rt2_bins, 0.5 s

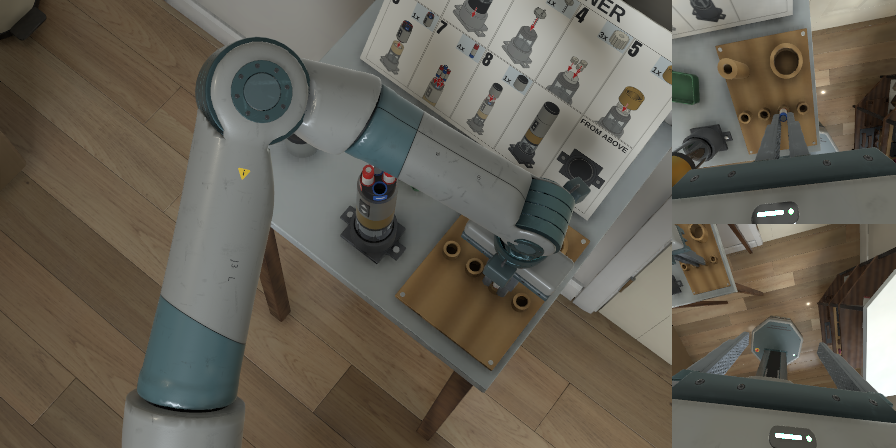R 398 -20 330, 0 0 -100, 0 -100 0, 128. L 558 314 47, 0 0 -100, 34 -94 0, 13. Camera 202 125 1253, 16 29 -94, 87 -50 -1

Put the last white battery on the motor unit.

0 128 128 128 128 128 128 0 118 141 206 128 129 148 255
